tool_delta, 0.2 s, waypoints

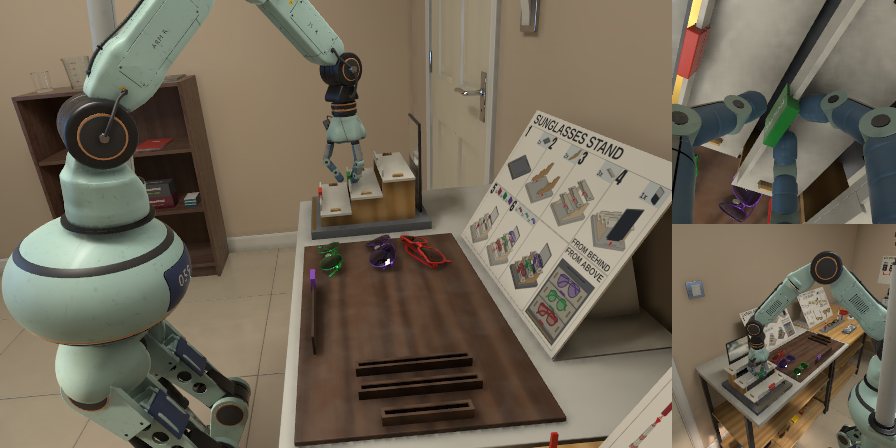R 2 364 1135, 1 100 -3, 100 -1 0, 25, tips 0 -22 146, 16 11 146, -16 11 146. Base. Camera 473, -3 40 92, 100 9 0

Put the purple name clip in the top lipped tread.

R500500492500500500502t500500500i502500501m498501501 B500500500
